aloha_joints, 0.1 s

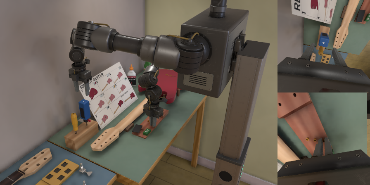R joints 61 2 -114 89 -64 -29 97, 348 -35 27, 0 0 -100, -98 19 0, 7. L joints 98 15 -119 67 -68 17 52, 634 210 286, 0 0 -100, -100 2 0, 60. Torso joints 939. Base. Camera -228 1084 951, 45 -75 -49, -86 -51 -1
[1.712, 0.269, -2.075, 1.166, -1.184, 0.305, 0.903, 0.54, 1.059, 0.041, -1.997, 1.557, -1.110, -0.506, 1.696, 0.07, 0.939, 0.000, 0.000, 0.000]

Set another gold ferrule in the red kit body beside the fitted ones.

[1.712, 0.269, -2.075, 1.166, -1.184, 0.305, 0.903, 0.54, 1.064, 0.042, -1.994, 1.566, -1.117, -0.506, 1.705, 0.00, 0.939, 0.000, 0.000, 0.000]
